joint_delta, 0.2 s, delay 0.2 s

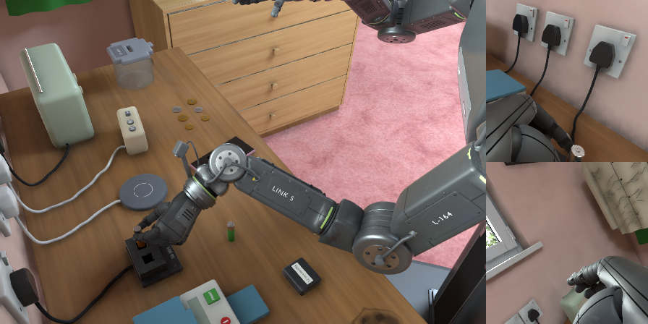R joints 32 42 -25 136 24 -56 108, 515 -94 1109, 43 86 -26, 90 -41 14, 81, tips 13 -10 103, 18 89 104, 3 90 105, -11 90 102, -24 88 86. L joints 20 1 -7 88 -50 -74 126, 622 292 839, 81 14 -58, 17 -99 1, 3, tips 13 -27 104, 13 -48 105, 5 -38 52, -8 -35 47, -18 -35 43. Torso joints 686. Camera 317 679 1457, 20 -69 -70, -96 -27 -1

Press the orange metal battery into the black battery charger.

L493500499471490522529497t501487496i502512495m500500500r500501500l501501500
